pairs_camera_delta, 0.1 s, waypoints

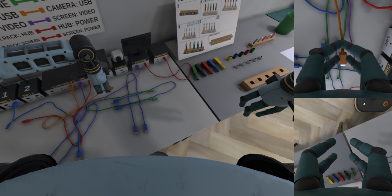R 370 39 413, 0 50 87, -100 0 0, 27, tips 19 -21 131, 19 21 131, -19 21 131, -19 -21 131. L -205 -44 561, -1 50 86, -32 -82 47, 0, tips 19 2 130, 19 -7 131, -19 -13 131, -19 13 131. Base. Head 0 60. Camera 567, 0 -50 -87

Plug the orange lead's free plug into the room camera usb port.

R: position x=+0 y=+0 z=+1 rotation rx=+0.0 ry=+0.1 rz=-0.1 grip=+1 thumb thumb_x=+0 thumb_y=+0 thumb_z=+0 index index_x=+0 index_y=+1 index_z=+0 middle middle_x=+0 middle_y=+0 middle_z=+1 ring ring_x=+0 ring_y=+0 ring_z=+0 | L: position x=+21 y=-32 z=+19 rotation rx=+0.4 ry=-13.2 rz=-23.5 grip=+1 thumb thumb_x=-1 thumb_y=-31 thumb_z=-25 index index_x=+0 index_y=+44 index_z=-41 middle middle_x=+0 middle_y=+45 middle_z=-37 ring ring_x=+0 ring_y=-45 ring_z=-38 | base forward=+0 left=+0 turn_left=-0.1 | head pan=+0.0 tilt=-0.1
